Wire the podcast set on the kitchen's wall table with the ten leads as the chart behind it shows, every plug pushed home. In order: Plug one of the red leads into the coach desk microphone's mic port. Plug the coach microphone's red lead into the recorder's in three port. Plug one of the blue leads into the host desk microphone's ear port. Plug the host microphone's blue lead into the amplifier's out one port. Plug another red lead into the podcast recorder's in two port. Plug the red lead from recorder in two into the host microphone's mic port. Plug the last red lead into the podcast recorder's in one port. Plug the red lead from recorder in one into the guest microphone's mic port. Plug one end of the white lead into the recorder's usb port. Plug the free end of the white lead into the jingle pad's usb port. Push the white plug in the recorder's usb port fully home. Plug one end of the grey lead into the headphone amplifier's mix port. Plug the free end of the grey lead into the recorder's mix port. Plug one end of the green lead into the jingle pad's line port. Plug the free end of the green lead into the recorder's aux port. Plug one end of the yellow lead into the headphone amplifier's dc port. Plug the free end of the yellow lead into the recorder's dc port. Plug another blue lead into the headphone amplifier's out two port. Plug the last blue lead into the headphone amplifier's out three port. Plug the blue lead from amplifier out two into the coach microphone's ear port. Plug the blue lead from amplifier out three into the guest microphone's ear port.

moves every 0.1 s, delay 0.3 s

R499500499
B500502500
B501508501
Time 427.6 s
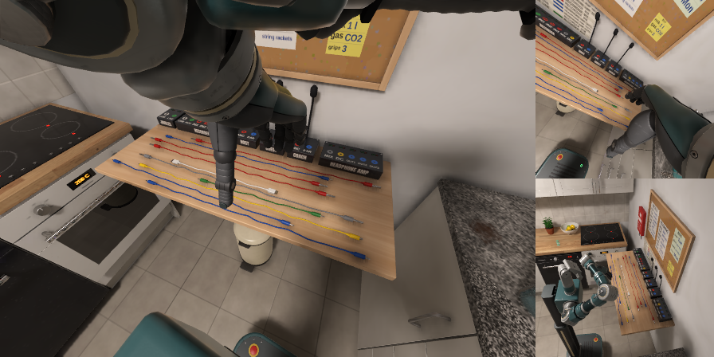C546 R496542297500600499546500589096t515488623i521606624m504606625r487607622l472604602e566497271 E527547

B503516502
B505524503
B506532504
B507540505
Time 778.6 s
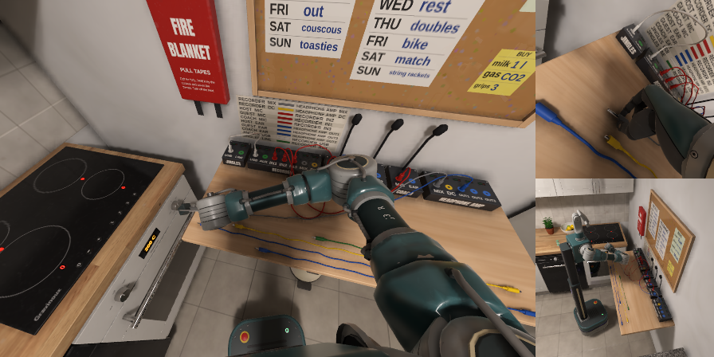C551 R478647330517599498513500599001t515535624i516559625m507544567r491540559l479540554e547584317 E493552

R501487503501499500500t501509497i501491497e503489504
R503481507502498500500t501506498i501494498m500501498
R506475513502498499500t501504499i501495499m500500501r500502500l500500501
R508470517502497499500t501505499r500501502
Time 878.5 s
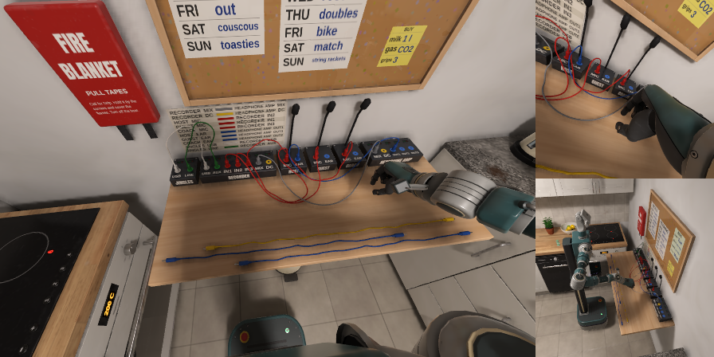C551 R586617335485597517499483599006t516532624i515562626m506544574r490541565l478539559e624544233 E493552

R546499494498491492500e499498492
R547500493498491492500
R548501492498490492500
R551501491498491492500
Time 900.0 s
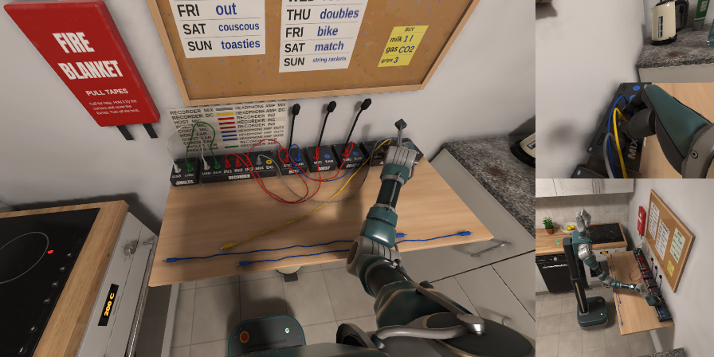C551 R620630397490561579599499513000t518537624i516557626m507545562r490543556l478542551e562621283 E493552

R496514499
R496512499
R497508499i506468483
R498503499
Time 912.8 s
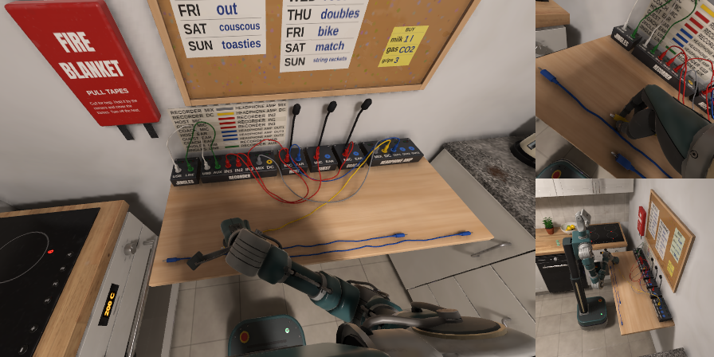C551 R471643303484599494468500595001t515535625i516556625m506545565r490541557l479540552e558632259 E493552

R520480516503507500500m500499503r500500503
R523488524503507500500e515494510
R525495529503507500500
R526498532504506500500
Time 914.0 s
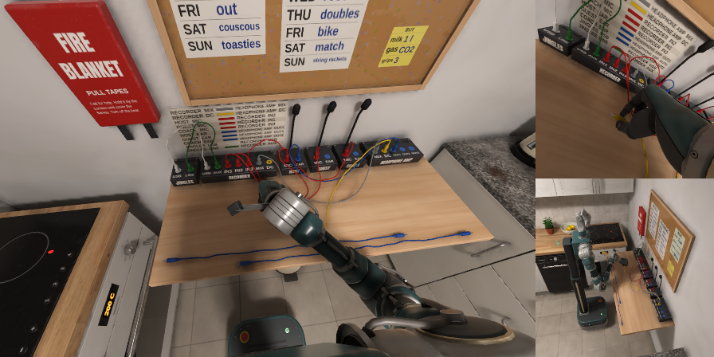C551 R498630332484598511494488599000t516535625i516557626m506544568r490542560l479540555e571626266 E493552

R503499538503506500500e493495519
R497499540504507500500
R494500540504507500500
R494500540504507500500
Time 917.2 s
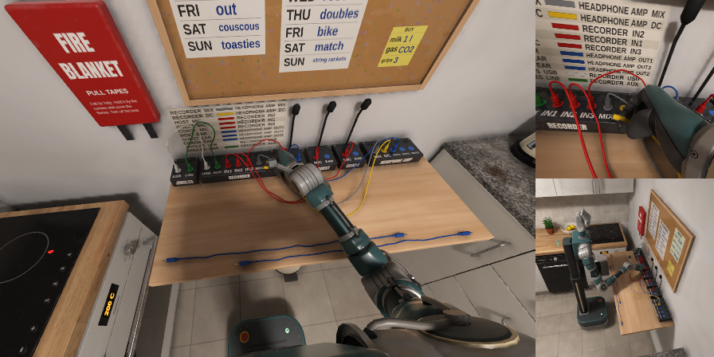C551 R501635372441576527515477596001t516535625i516558626m506543569r490541561l479539556e572625268 E493552

hold
R499502499500500500500
hold
hold
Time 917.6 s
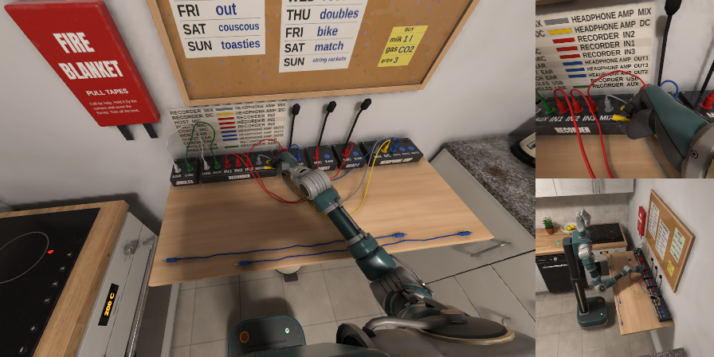C551 R502635372432569527515477596001t516535625i516558626m506543570r490541562l479539556e574624267 E493552

R499500499t500506498i501493498
R499498499t500510497i502489496m500500499r500501499l500501499
R499492497t500513496i502486495m500500497r500500497l500501498
R499486495
R500482492502498499500m500500497r500500497l500501498
R500482490503496496500t501513496m500500497r500501497l500501498
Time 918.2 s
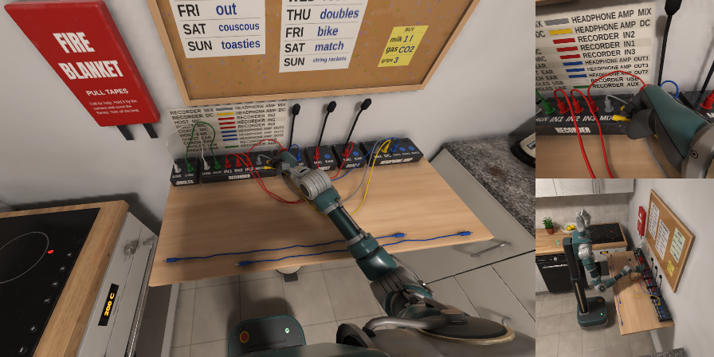C551 R502635372432569527515478596000t516535625i517557626m506543570r490541562l479540556e574624266 E493552

R500484490505494492500
R499487492507492490500
R499489493509490488500m500501498r499501498l500501498
R499490493509489487500
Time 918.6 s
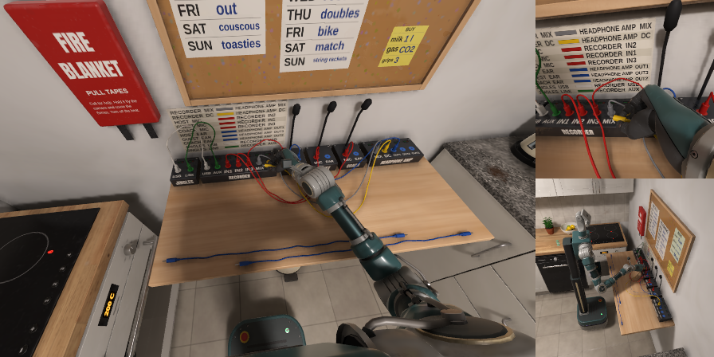C551 R502628369434570526511475596000t515535625i516557626m506544566r490541558l478541553e578622267 E493552

R499491493509489486500
R499491493509489486500
R498491493510488486500
R499491493510488486500
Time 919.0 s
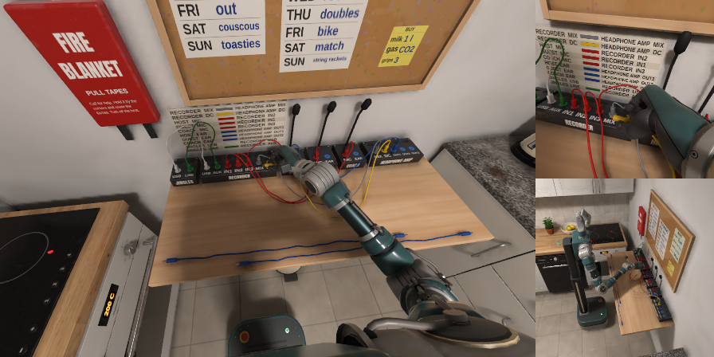C551 R503624366443578527493463593001t515535625i516557626m507545564r490542556l478542551e585616270 E493552

R499492494509489486500
R499493495509489486500
R498496498509489486500
R498498501509489486500
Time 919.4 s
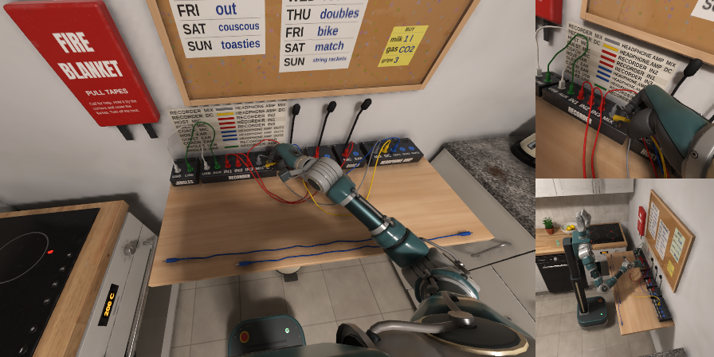C551 R503622364454584529472455585001t515535625i516557626m507545563r490542556l478542551e590611273 E493552

R498500504509489486500
R497501506510489486500
R496501507510489486500
R496501507509489486500
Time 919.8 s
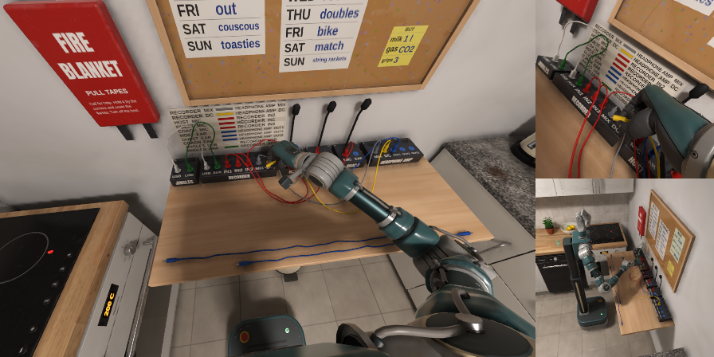C551 R503620364467588535448453571001t515535625i516557626m507545563r490542556l478542551e595603279 E493552

R497502507509489486500
R497502506509488487500
R497502506509488487500
R497501506509489486500
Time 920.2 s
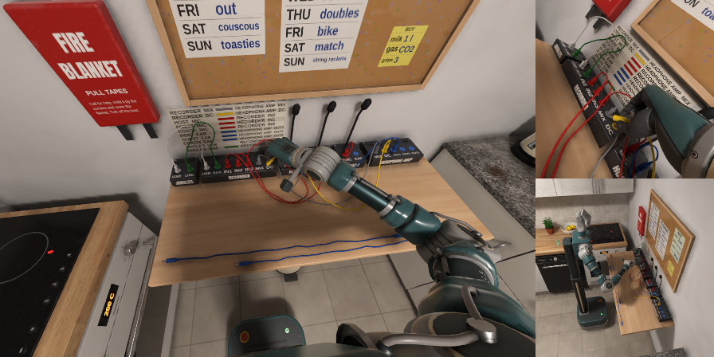C551 R503621368479588542429456556001t515535625i516557626m507545563r490542556l478542551e595597285 E493552

R497502506510489486500
R496502506510489486500
R497502506509489486500
R497502506509489486500
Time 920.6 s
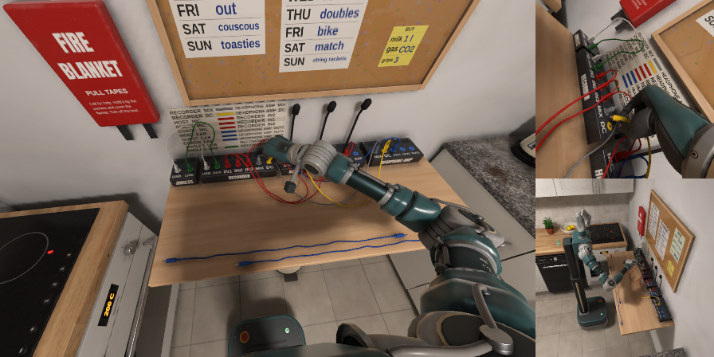C551 R502622371488585551414466538001t515535625i516557626m507545563r490542556l478542551e595592290 E493552

R497502506509489486500
R497503506509489486500
R497502506509490487500
R498502505509490488500
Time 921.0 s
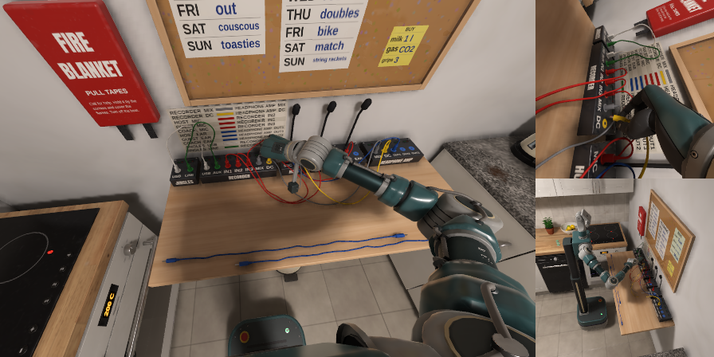C551 R502623375496579561404480519001t515535625i516557626m507545563r490542556l478542551e593587294 E493552

R498501503507492491500
R498501502504495493500
hold
hold
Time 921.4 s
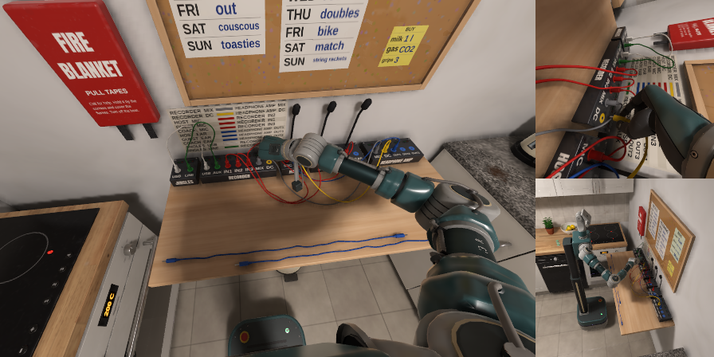C551 R502624377499572569400494505001t515535625i516557626m507545563r490542556l478542551e592584297 E493552

R500500498500500500500
hold
hold
R499499499
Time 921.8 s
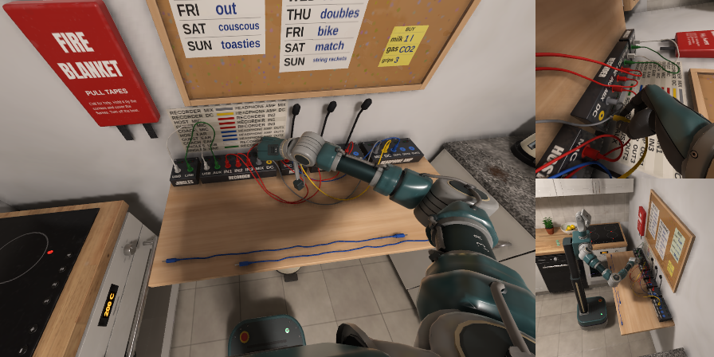C551 R501625378500570572400500500001t515535625i516557626m507545563r490542556l478542551e591583298 E493552

hold
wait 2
R498506501504500501500t501514495i502486495r500501500
R497513503508500502500t501515495
R497515502
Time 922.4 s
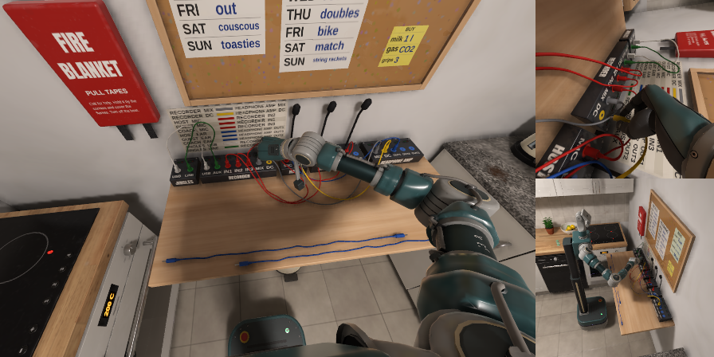C551 R502625378500570572400500500001t515535625i516557626m507545563r490542556l478542551e592583298 E493552

R498510500503500500500
R499505499
hold
hold
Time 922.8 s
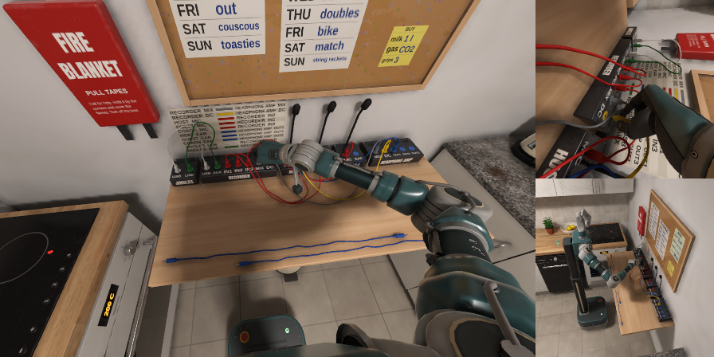C551 R501629380499565576400498500000t515536624i516557626m507545563r490543556l478542551e591588296 E493552

hold
hold
R499502498500500502500t502515495i503485494
R499504498500500503500t502516495i503484494
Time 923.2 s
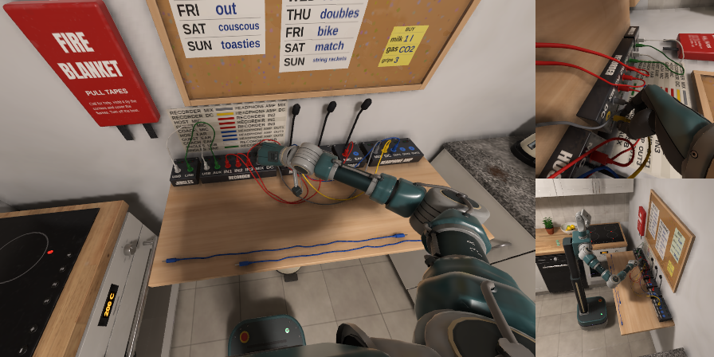C551 R501630380499564577400498500000t515536624i516557626m507545563r490543556l478542551e591588296 E493552

R500505498500500503500
R500504499
hold
hold
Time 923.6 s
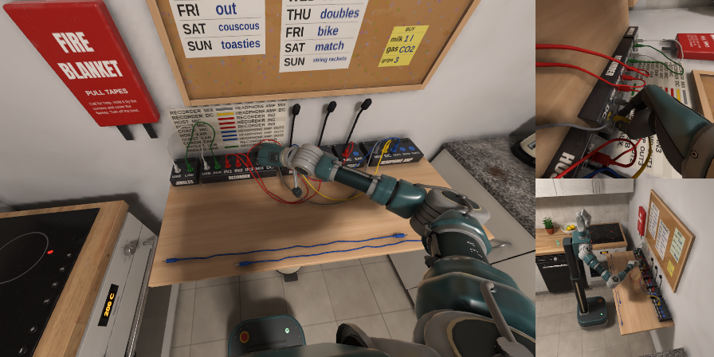C551 R501631380497564577400496500000t515536624i517557626m507545563r490543556l478542551e591589295 E493552

R499502499
hold
hold
R500504499t504524491i504476490l500499501
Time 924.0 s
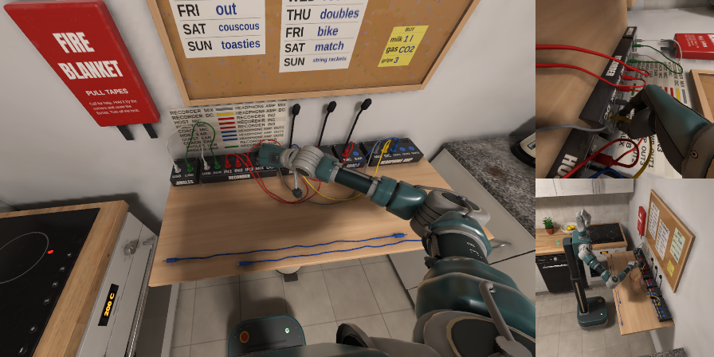C551 R501631380497564577400494500000t514536624i516557626m507545563r490543556l478542551e591589295 E493552

R501506499t505531486i506470484
R502509499i506469484
R503511499t506531485l501500500
R504514499i506468484
